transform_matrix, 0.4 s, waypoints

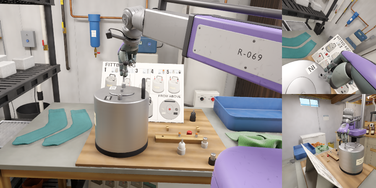R 619 454 287, -7 -4 -100, 93 36 -8, 0, tips 15 39 121, 24 56 121, 6 52 123, -8 29 68, -17 31 60. Base. Camera -218 324 490, 94 7 -32, 8 -100 3
matrix: -0.367 0.927 -0.075 0.619 0.930 0.365 -0.037 0.454 -0.007 -0.083 -0.997 0.287; gripper: 0.000; thumb: 0.015 0.039 0.121; index: 0.024 0.056 0.121; middle: 0.006 0.052 0.123; ring: -0.008 0.029 0.068; little: -0.017 0.031 0.060
base: 0.000 0.000 0.000

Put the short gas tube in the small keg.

matrix: -0.367 0.923 -0.115 0.620 0.930 0.364 -0.051 0.455 -0.005 -0.126 -0.992 0.281; thumb: 0.014 0.042 0.120; index: 0.023 0.053 0.120; middle: 0.006 0.051 0.122; ring: -0.008 0.029 0.067; little: -0.016 0.031 0.061
base: 0.000 -0.001 0.000
